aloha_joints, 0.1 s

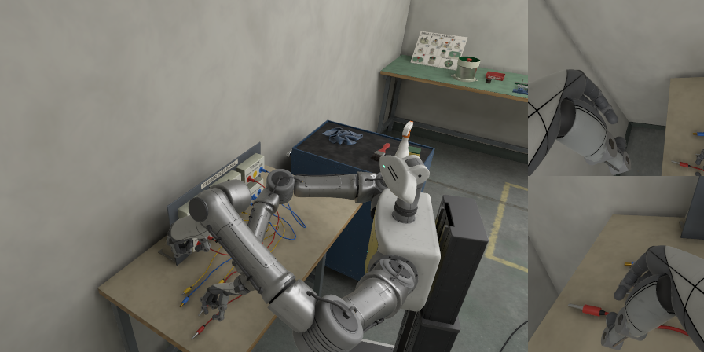R joints 95 10 -91 81 -137 66 -36, 626 230 43, 23 54 -81, 92 -40 -1, 9, tips 17 32 122, 18 69 123, 7 47 80, -11 43 71. L joints 115 87 -80 87 -84 83 -134, 602 350 462, 5 -17 -98, -96 -29 0, 10, tips 17 -32 122, 18 -70 124, 7 -47 80, -11 -43 71. Torso joints 654. Base. Camera 245 1027 1171, 20 -81 -54, -97 -24 1
[2.011, 1.520, -1.402, 1.524, -1.466, 1.451, -2.333, 0.10, 0.017, -0.032, 0.122, 0.018, -0.070, 0.124, 0.007, -0.047, 0.080, -0.011, -0.043, 0.071, 1.655, 0.181, -1.592, 1.419, -2.399, 1.150, -0.620, 0.09, 0.017, 0.032, 0.122, 0.018, 0.069, 0.123, 0.007, 0.047, 0.080, -0.011, 0.043, 0.071, 0.654, 0.000, 0.000, 0.000]

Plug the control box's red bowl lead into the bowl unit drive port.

[2.011, 1.521, -1.402, 1.524, -1.465, 1.450, -2.333, 0.10, 0.016, -0.032, 0.122, 0.018, -0.069, 0.124, 0.007, -0.047, 0.081, -0.011, -0.044, 0.072, 1.655, 0.176, -1.593, 1.409, -2.407, 1.134, -0.630, 0.09, 0.016, 0.033, 0.122, 0.018, 0.069, 0.123, 0.007, 0.047, 0.080, -0.011, 0.043, 0.071, 0.654, 0.000, 0.000, 0.000]
